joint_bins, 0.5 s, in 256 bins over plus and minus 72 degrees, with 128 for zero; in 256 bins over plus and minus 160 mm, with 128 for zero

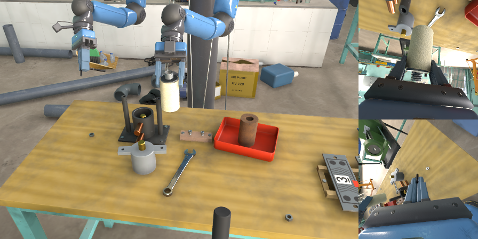R joints 3 9 105 22 -79 -160, 609 -162 225, 58 34 -74, -18 -84 -52, 5. L joints -13 10 106 -25 -75 31, 624 186 247, 69 27 -67, -36 93 0, 58. Torso joints 831. Base. Camera 1307 555 662, -73 -36 -58, -43 90 -2

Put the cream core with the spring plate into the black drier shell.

128 128 128 128 128 128 0 107 133 130 124 120 130 129 128 128 128 128
